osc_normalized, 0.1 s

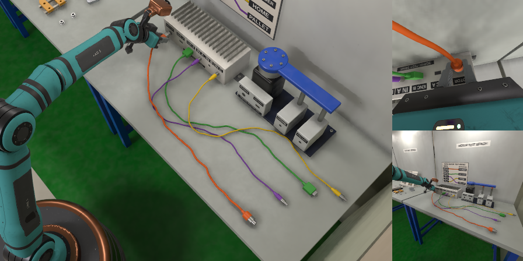R 917 355 55, 70 8 -71, -11 99 0, 25. Camera 430 -598 1261, 25 39 -89, 80 -59 -3

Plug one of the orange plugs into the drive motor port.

[0.020, -0.001, 0.002, 0.000, 0.000, 0.000, 1.00]
